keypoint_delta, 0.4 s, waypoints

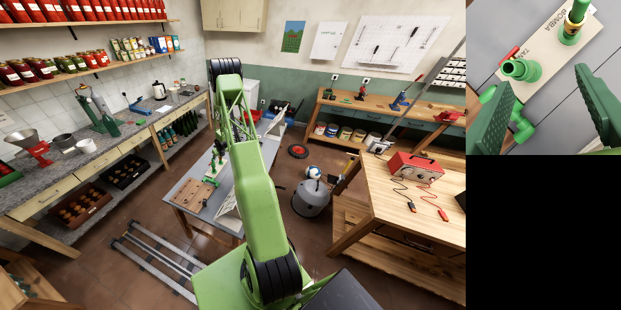R -119 839 915, -22 89 40, 83 -4 56, 63. Base. Camera 1041, 0 67 74, 100 0 0

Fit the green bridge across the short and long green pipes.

R494600435495499409442520458 B500500500
